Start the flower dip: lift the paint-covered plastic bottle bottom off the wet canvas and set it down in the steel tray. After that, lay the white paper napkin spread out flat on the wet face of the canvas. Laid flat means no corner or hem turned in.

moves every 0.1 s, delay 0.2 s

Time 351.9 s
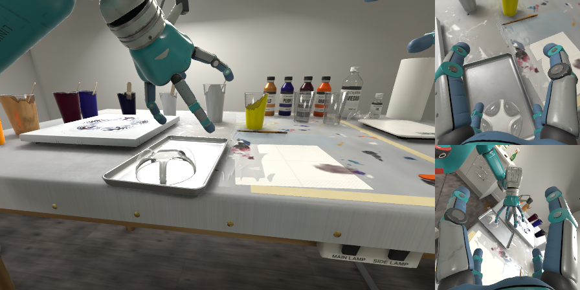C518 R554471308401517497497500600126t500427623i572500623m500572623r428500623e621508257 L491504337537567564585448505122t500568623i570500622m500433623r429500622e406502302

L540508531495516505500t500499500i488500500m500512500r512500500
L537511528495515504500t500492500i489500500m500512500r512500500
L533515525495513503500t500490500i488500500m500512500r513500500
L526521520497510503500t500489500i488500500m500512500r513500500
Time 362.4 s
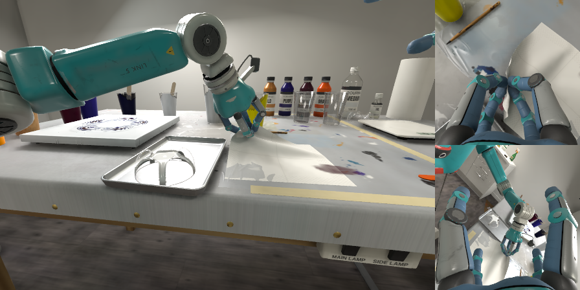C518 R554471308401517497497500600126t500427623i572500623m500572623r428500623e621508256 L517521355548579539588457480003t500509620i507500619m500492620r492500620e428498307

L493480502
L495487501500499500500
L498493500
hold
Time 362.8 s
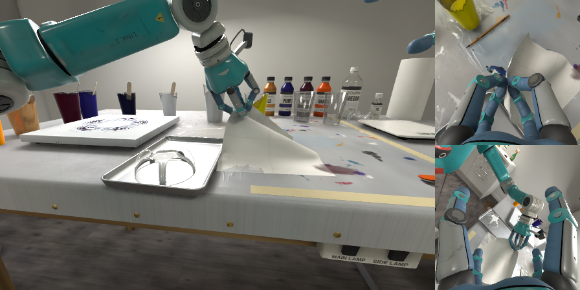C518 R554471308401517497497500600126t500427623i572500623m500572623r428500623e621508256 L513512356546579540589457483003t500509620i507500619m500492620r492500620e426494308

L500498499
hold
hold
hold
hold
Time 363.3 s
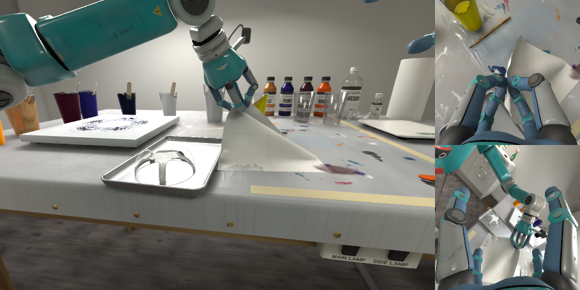C518 R554471308401517497497500600126t500427623i572500623m500572623r428500623e621508256 L513511357546579541589457483003t500509620i507500619m500492620r492500620e426494308

hold
hold
hold
hold
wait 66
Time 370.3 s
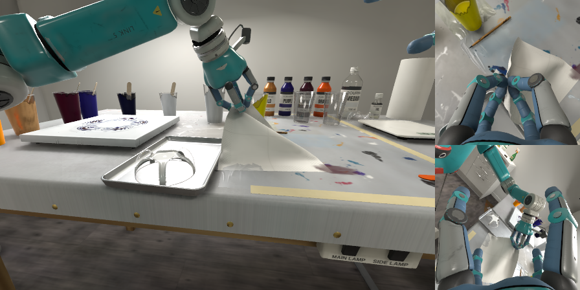C518 R554471308401517497497500600126t500427623i572500623m500572623r428500623e621508256 L513511357546579541589457483003t500509620i507500619m500492620r492500620e426494308

hold
hold
hold
hold
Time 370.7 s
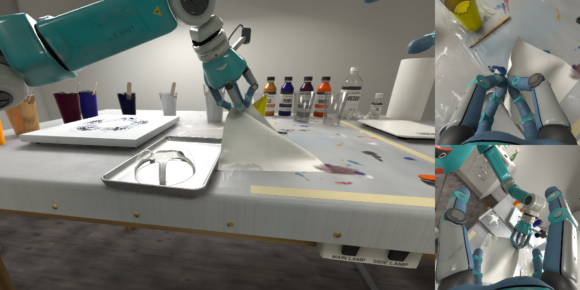C518 R554471308401517497497500600126t500427623i572500623m500572623r428500623e621508256 L513511357546579541589457483003t500509620i507500619m500492620r492500620e426494308

hold
hold
hold
hold
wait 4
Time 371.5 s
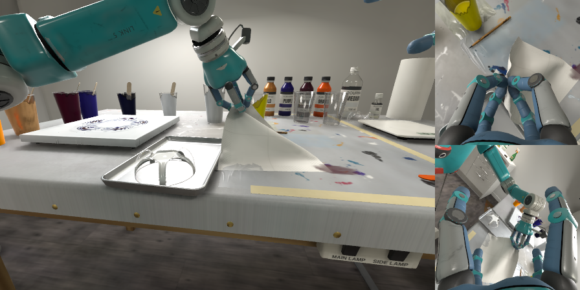C518 R554471308401517497497500600126t500427623i572500623m500572623r428500623e621508256 L513511357546579541589457483003t500509620i507500619m500492620r492500620e426494308

hold
hold
hold
hold
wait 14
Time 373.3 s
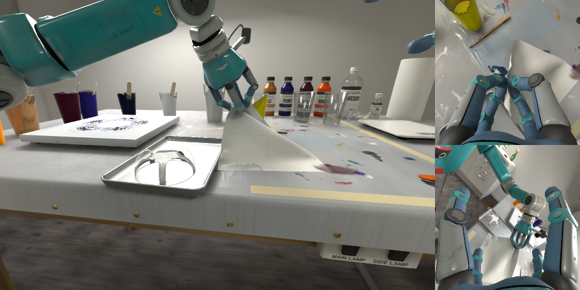C518 R554471308401517497497500600126t500427623i572500623m500572623r428500623e621508256 L513511357546579541589457483003t500509620i507500619m500492620r492500620e426494308

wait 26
L496496500500497500500
L490493501500494500500
L485489502500492499500
L480488503500489499500
L474487503500486500500e489499500
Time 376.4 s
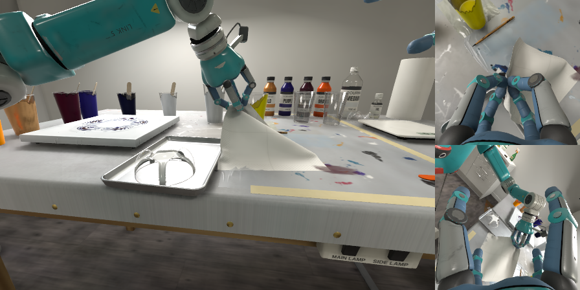C518 R554471308401517497497500600126t500427623i572500623m500572623r428500623e621508256 L511510357544579543589457487004t500509620i507500619m500492620r492500620e425493309

L470488504500485500500
L468492505500486500500
L467495506500487500500
L466497505500489500500
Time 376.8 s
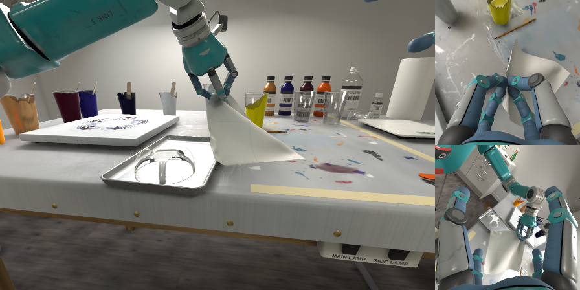C518 R554471308401517497497500600126t500427623i572500623m500572623r428500623e621508257 L500504359536579550590456505004t500509620i507500619m500492620r493500620e420492308

L466498506500490501500
L466499506500492501500
L466499507500494500500
L465498508500496500500
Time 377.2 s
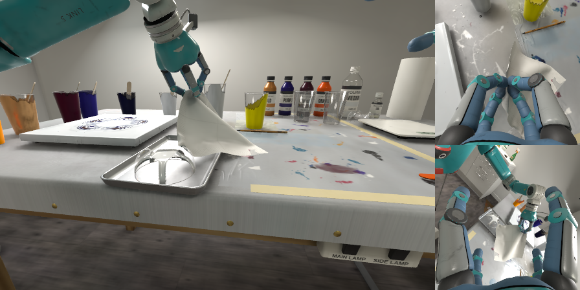C518 R554470308401517497497500600126t500427623i572500623m500572623r428500623e621508257 L485503362526579556588457520004t500509620i507500619m500492620r493500620e411492307

L466499509500497500500
L466499510500499500500
L466499511
L467498512500502500500e482501490
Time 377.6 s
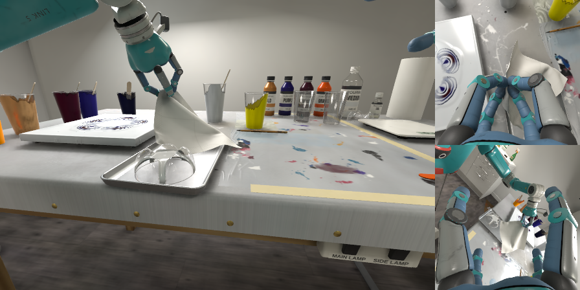C518 R554470308401517497497500600126t500427623i572500623m500572623r428500623e621508257 L470503366522579558586456526004t500509620i506500619m500492620r493500620e400491304

L468498513500503500500
L469499513500503500500
L472499514500504500500
L475499514500505500500
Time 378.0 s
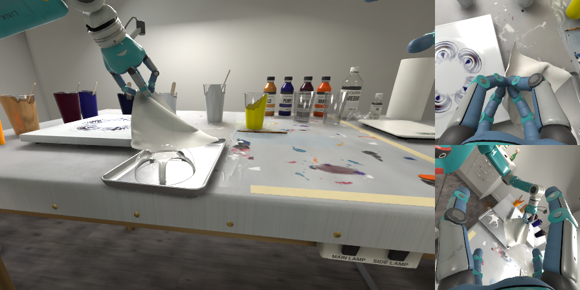C518 R554471308401517497497499600126t500427623i572500623m500572623r428500623e621508256 L455504372524579557587457524004t500509620i506500619m500492620r493500620e392491300

L476498514500505500500
L476498514501505500500
L478498514501505500500
L479498513500504501500
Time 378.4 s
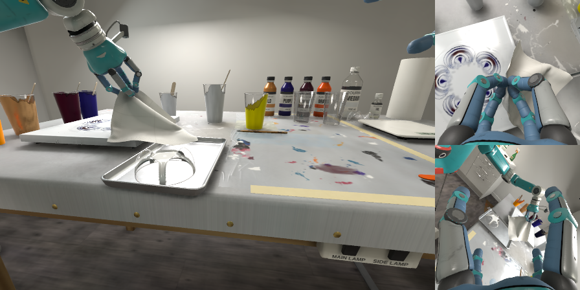C518 R554471308401517497497500600126t500427623i572500623m500572623r428500623e621508256 L444504379528579555588456518004t500509620i507500619m500492620r493500620e387490297

L479496514500504501500
L480494513500503500500
L482492511500503500500
L484490510
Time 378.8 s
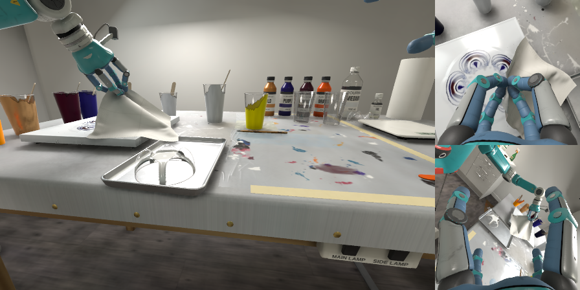C518 R554471308401517497497500600126t500427623i572500623m500572623r428500623e621508256 L433503386532579553589457511004t500509620i507500619m500492620r493500620e387487297

L486489509500502500500
L486489509
L486489509500501500500
L487489508500501500500
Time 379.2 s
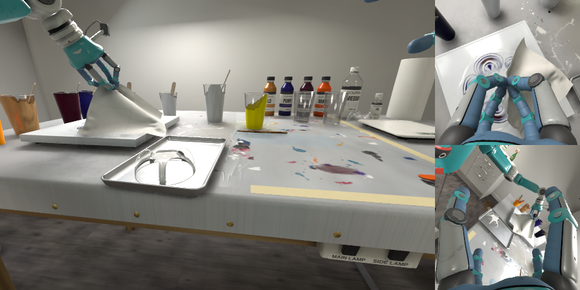C518 R554471308401517497497500600126t500427623i572500623m500572623r428500623e621508256 L427500390534579552590456508004t500509620i507500619m500492620r493500620e388484299

L490491507500501500500
L494495504
hold
hold
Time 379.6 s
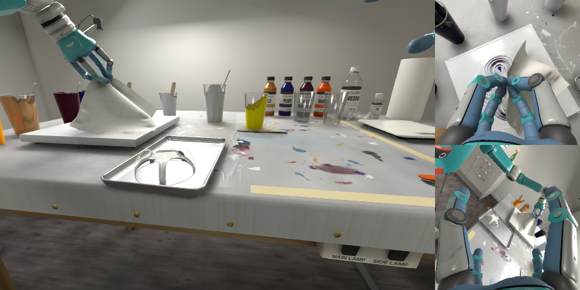C518 R554471308401517497497500600126t500427623i572500623m500572623r428500623e621508256 L422496394535579551590456507004t500509620i507500619m500492620r493500620e391480301

hold
hold
hold
hold
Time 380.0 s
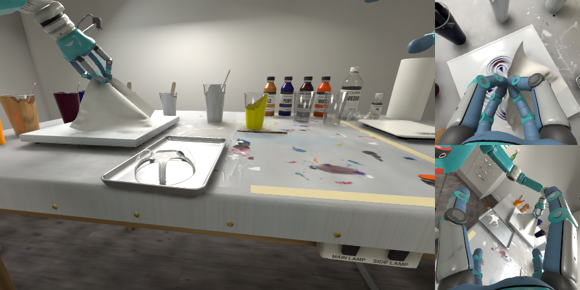C518 R554471308401517497497500600126t500427623i572500623m500572623r428500623e621508256 L421496395535579551590456507004t500509620i507500619m500492620r493500620e391479301

hold
hold
hold
hold
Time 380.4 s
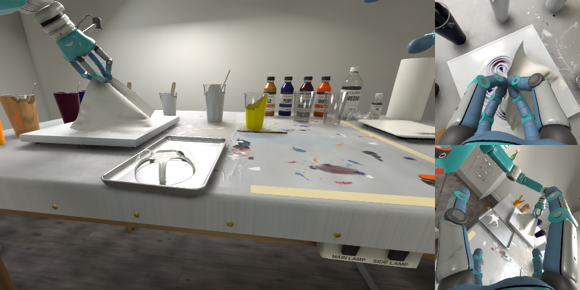C518 R554471308401517497497500600126t500427623i572500623m500572623r428500623e621508256 L421496395535579551590456507004t500509620i507500619m500492620r493500620e391480301

hold
L500498499
hold
hold
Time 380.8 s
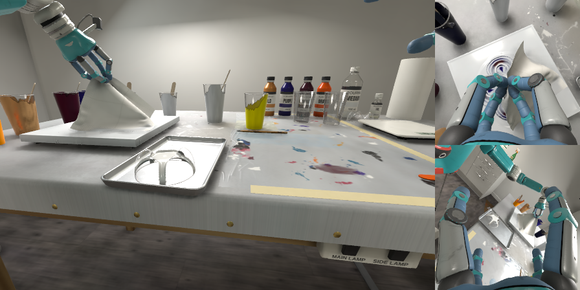C518 R554471308401517497497500600126t500427623i572500623m500572623r428500623e621508256 L421496395535579551590456507004t500509620i507500619m500492620r493500620e391480301

hold
hold
hold
hold
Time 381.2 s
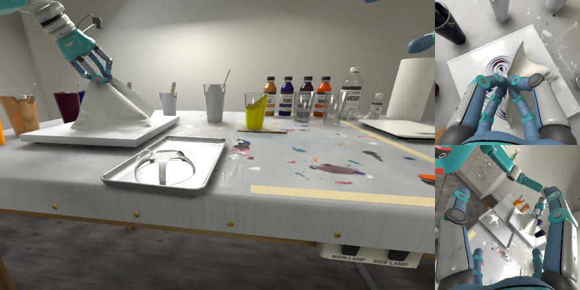C518 R554471308401517497497500600126t500427623i572500623m500572623r428500623e621508256 L421496395535579551590456507004t500509620i507500619m500492620r493500620e391479301

hold
hold
hold
hold
hold
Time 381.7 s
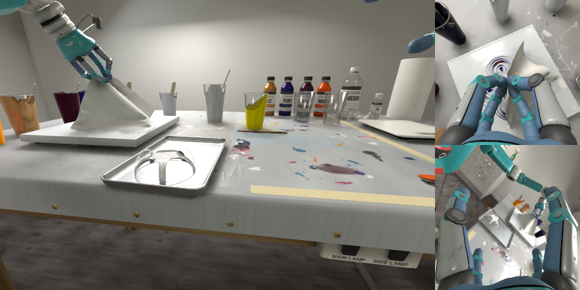C518 R554471308401517497497500600126t500427623i572500623m500572623r428500623e621508256 L421496395535579551590456507004t500509620i507500619m500492620r493500620e391479301

hold
hold
hold
hold
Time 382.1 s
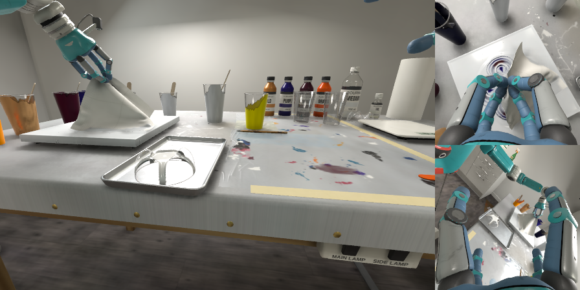C518 R554471308401517497497500600126t500427623i572500623m500572623r428500623e621508256 L421496395535579551590456507004t500509620i507500619m500492620r493500620e391479301

hold
hold
hold
hold
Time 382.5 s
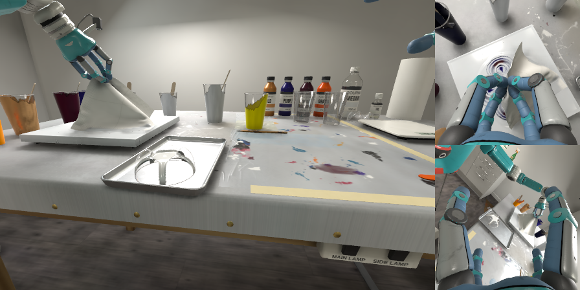C518 R554471308401517497497500600126t500427623i572500623m500572623r428500623e621508256 L421496395535579551590456507004t500509620i507500619m500492620r493500620e391479301

hold
hold
hold
hold
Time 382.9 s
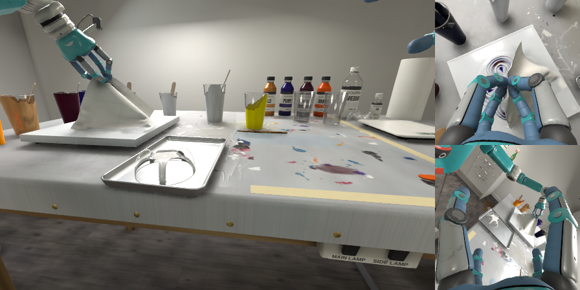C518 R554471308401517497497500600126t500427623i572500623m500572623r428500623e621508256 L421496395535579551590456507004t500509620i507500619m500492620r493500620e391479301

hold
hold
hold
hold
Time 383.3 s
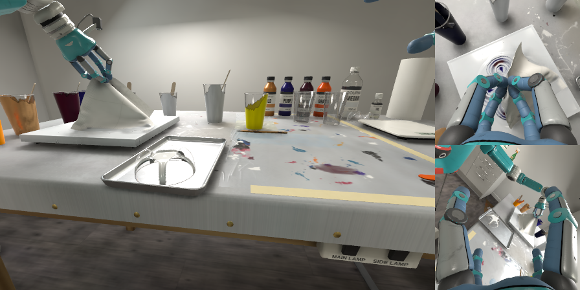C518 R554471308401517497497500600126t500427623i572500623m500572623r428500623e621508256 L421496395535579551590456507004t500509620i507500619m500492620r493500620e391479301

hold
hold
hold
hold
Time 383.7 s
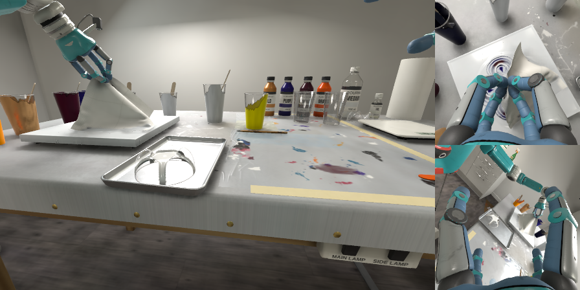C518 R554471308401517497497500600126t500427623i572500623m500572623r428500623e621508256 L421496395535579551590456507004t500509620i507500619m500492620r493500620e391479301

hold
hold
hold
hold
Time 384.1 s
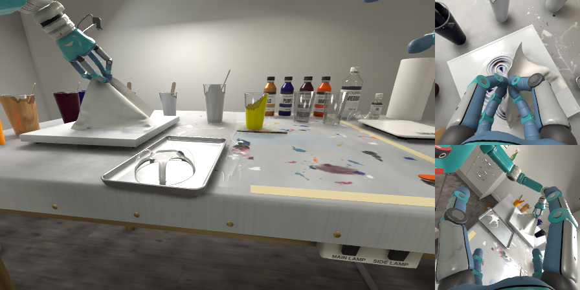C518 R554471308401517497497500600126t500427623i572500623m500572623r428500623e621508256 L421496395535579551590456507004t500509620i507500619m500492620r493500620e391479301

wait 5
L498506501
L496513502500499500500
L495517504500498500500
L494517505501497500500
L494517505501497500500
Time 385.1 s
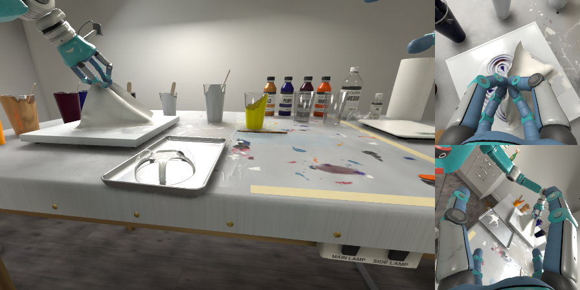C518 R554471308401517497497500600126t500427623i572500623m500572623r428500623e621508256 L420500396534579551590456508004t500509620i507500619m500492620r493500620e391481301

L493518506501497500500
L493517506501497500500
L493516506501497500500
L493515505501497499500
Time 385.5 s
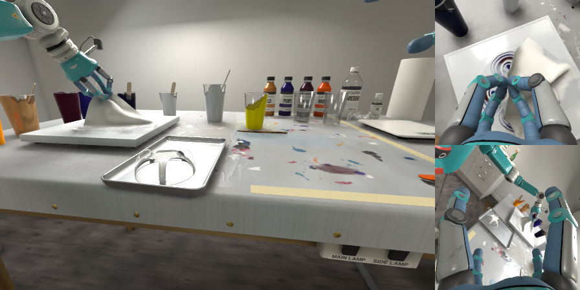C518 R554471308401517497497500600126t500427623i572500623m500572623r428500623e621508256 L417509399532578554589456511004t500509620i507500619m500492620r493500620e391484301

L494514505501497499500
L494513504501497500500
L495513503501497500500
L496512503
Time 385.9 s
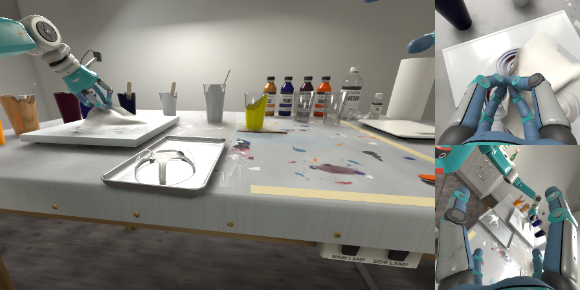C518 R554471308401517497497500600126t500427623i572500623m500572623r428500623e621508256 L414516402530577556588455515004t500509620i506500619m500492620r493500620e393487301

L497511502500498500500
L498509501
L498508500501499500500
L499507500
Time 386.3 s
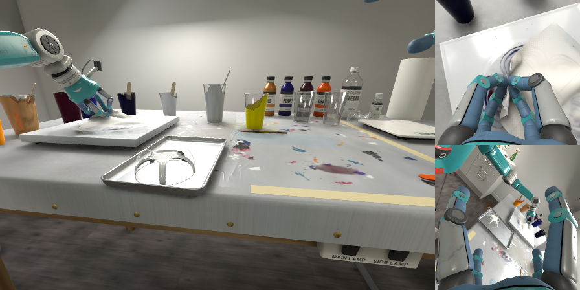C518 R554471308401517497497500600126t500427623i572500623m500572623r428500623e621508256 L413522403528577557588455518004t500509620i506500619m500492620r493500620e394489301

L499506500
hold
L500501499
hold
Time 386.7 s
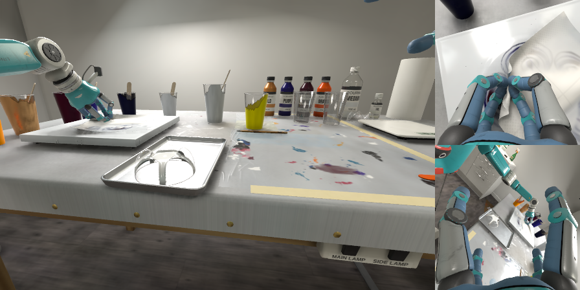C518 R554471308401517497497500600126t500427623i572500623m500572623r428500623e621508256 L412525404528576558587455518004t500509620i506500619m500492620r493500620e394491301

hold
hold
hold
hold
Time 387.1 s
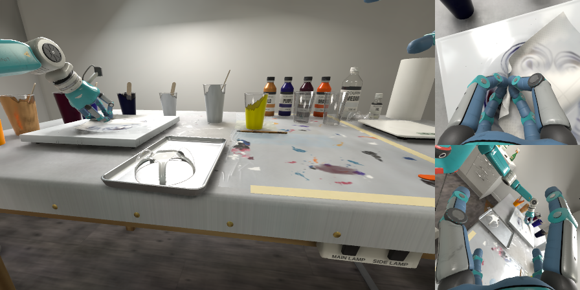C518 R554471308401517497497500600126t500427623i572500623m500572623r428500623e621508257 L412525404528576558587455518004t500509620i506500619m500492620r493500620e394491301

hold
hold
hold
hold
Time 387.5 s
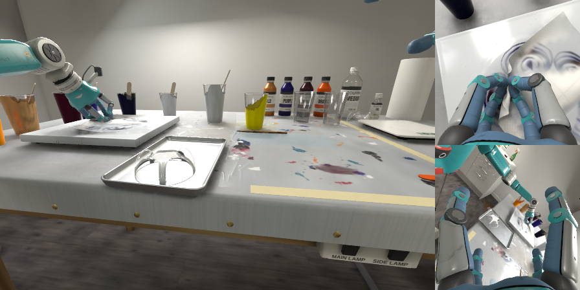C518 R554471308401517497497500600126t500427623i572500623m500572623r428500623e620508257 L412525404528576558587455518004t500509620i506500619m500492620r493500620e394491301

hold
hold
hold
hold
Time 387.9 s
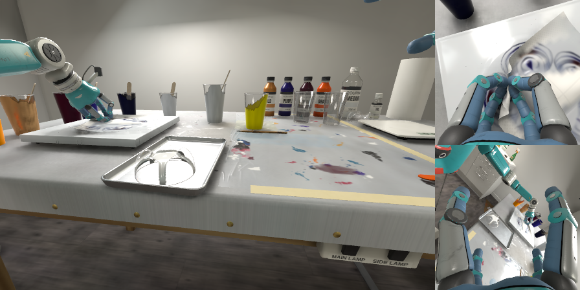C518 R554471308401517497497500600126t500427623i572500623m500572623r428500623e620508257 L412525404528576558587455518004t500509620i506500619m500492620r493500620e394491301

hold
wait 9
L499499501t500486491i481500486m500521485r519500486
L498498504t500488493i484500489m500518488r517500489
L498497504t500492496i489500493m500513492r511500493
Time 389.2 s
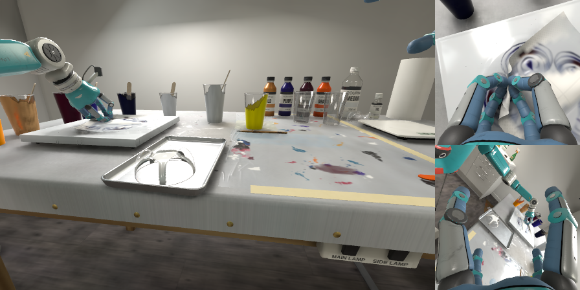C518 R554471308401517497497500600126t500427623i572500623m500572623r428500623e621508257 L412525404528576558587455518004t500509620i506500619m500492620r493500620e394491301

L499496503t500502500i502500500m500500499r499500500
L498496502t500509502i512500503m500490503r489500503
L498496502t500509502i512500504m500490503r489500503
L498496502t500512502i515500503m500485503r484500503
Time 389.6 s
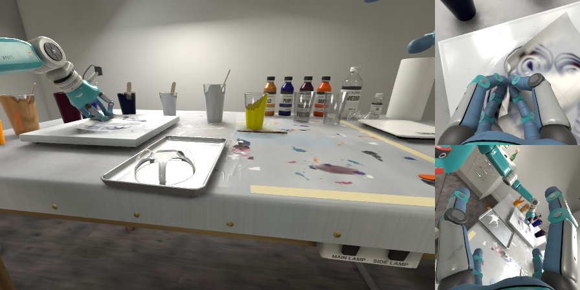C518 R554471308401517497497500600126t500427623i572500623m500572623r428500623e621508256 L411525405528577558587455518006t500510621i507500620m500491620r492500620e396490302

L499497502t500505501i508500502m500490502r489500502
L499498502t500507501i508500501m500487501r486500502
L499499502t500503500i504500500r488500501
L498499502t500506500i507500500m500486500r484500501
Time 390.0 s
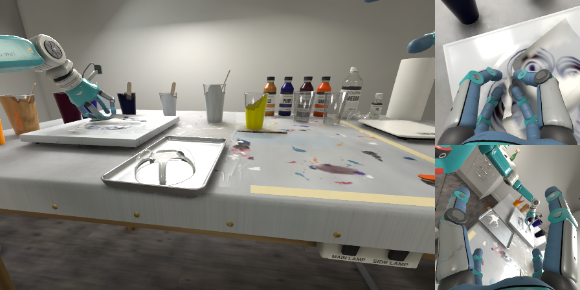C518 R554471308401517497497500600126t500427623i572500623m500572623r428500623e621508257 L411523407528576558587455518028t500522623i521500623m500480623r481500622e398488303

L498499502t500503500i504500500r487500501
L498499502t500507500i507500500m500486500r484500501
L498500502t500505500m500489500r486500501
L498500501t500507500i507500500m500487500r484500500
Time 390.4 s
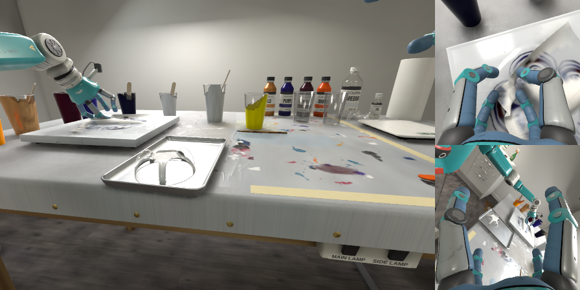C518 R554471308401517497497500600126t500427623i572500623m500572623r428500623e620508257 L410522408528576558587454517043t500527623i527500623m500470622r472500622e400486305

L499501501r486500500
L499501501
L499501500m500494501r490500501
L499496499m500496502r492500502
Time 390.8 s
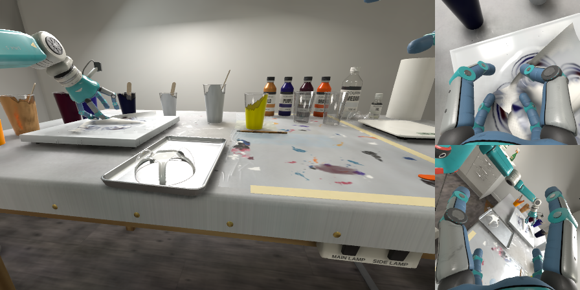C518 R554471308401517497497500600126t500427623i572500623m500572623r428500623e620508257 L410521409528576558587454518059t500534623i533500623m500462622r463500622e403484306

L499489499t500506500i506500500m500492501r487500501
L500480499t500514500i514500500m500487500r480500499
R500498499 L502472497t500516500i516500500m500491500r488500499
L505466494500499500500m500495500r497500500
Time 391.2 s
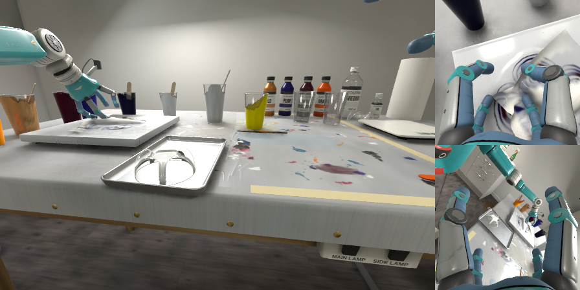C518 R554471308401517497497500600126t500427623i572500623m500572623r428500623e621508256 L409519409528577558587455518066t500536623i535500623m500456623r455500623e403482306

L508461491500498500500t500504500i506500500m500501500r505500501e487496495
L514460486501494499500t500509500i510500500m500494500r498500501
L518463482502490499500t500517500i517500500m500485500r487500500
L520466480502487499500t500520500i521500500m500479500r481500500
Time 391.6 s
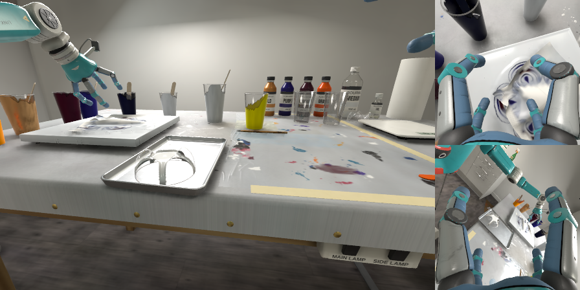C518 R554471308401517497497500600126t500427623i572500623m500572623r428500623e621508257 L412505407527577558587455519089t500551623i550500624m500448623r445500623e399479305

L522469479502485499500i516500499
L519475482502487499500t500508499
L515480485501490499500
L510486490501493500500t500501500
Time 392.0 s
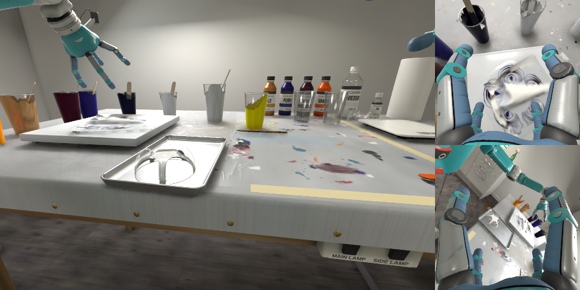C518 R554470308401517497497500600126t500427623i572500623m500572623r428500623e621508257 L420491399516575565582454534126t500570624i571500624m500429623r429500623e391479301

L506490494501496500500
L503495497
hold
L501499499500500500500
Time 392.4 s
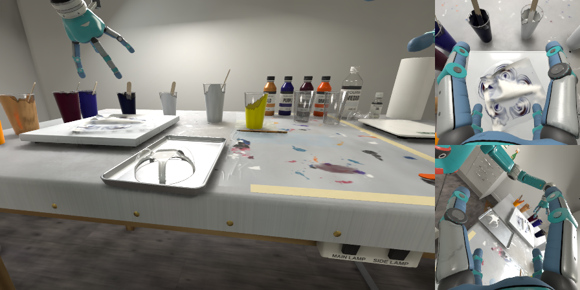C518 R554470308401517497497500600126t500427623i572500623m500572623r428500623e621508257 L424484394508574567577453542126t500573623i573500623m500427623r427500623e390477301

hold
Lt500504498i504500498m500496498r496500498
L499500500500502500500t500511493i512500493m500489493r489500493
L499502501501504499500i511500493r489500493
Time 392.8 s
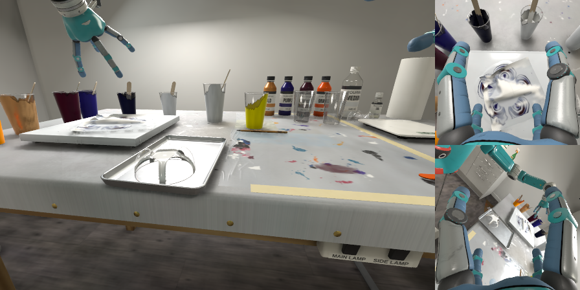C518 R554470308401517497497500600126t500427623i572500623m500572623r428500623e621508257 L425484394508574567577453543126t500573623i573500623m500427623r427500623e390477301

L498505502501506499500
L498507502501508499500
L498509504503512499500
L498513505503515499500
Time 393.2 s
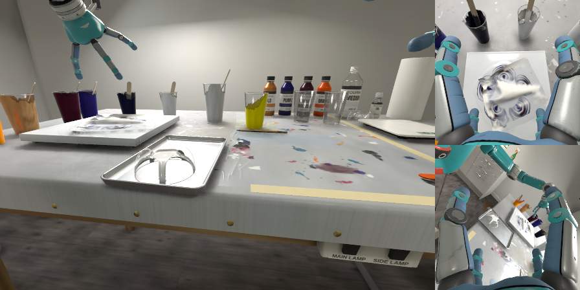C518 R554470308401517497497500600126t500427623i572500623m500572623r428500623e621508257 L425486395513573567579452538126t500583617i582500617m500417617r418500617e389478300

L497514506503516499500
L498515506503516498500
L498515506503516498500
L498516506503517499500
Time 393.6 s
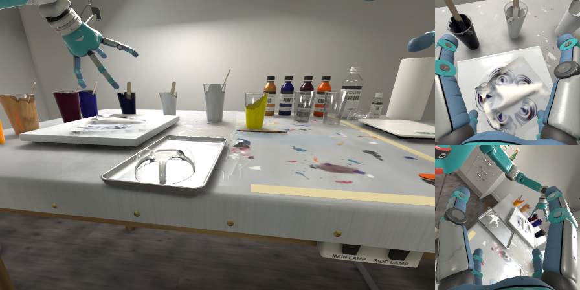C518 R554470308401517497497500600126t500427623i572500623m500572623r428500623e621508257 L424492398530569565584449516126t500584616i584500616m500416616r416500616e388483299

L498517506503516499500
L498518505503514499500
L498520503502511499500
L499521501501507500500
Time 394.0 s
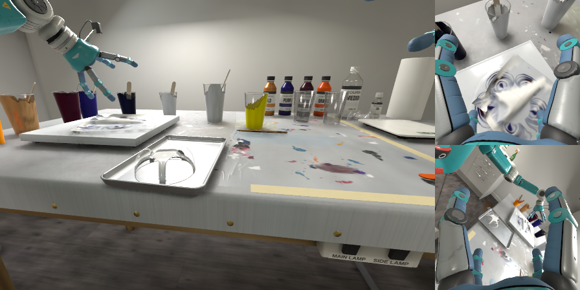C518 R554470308401517497497500600126t500427623i572500623m500572623r428500623e621508257 L424499400545566560584447495126t500584616i584500616m500416616r416500616e390485300

L500520500501503500500
L500516500
L500512499
L500509499
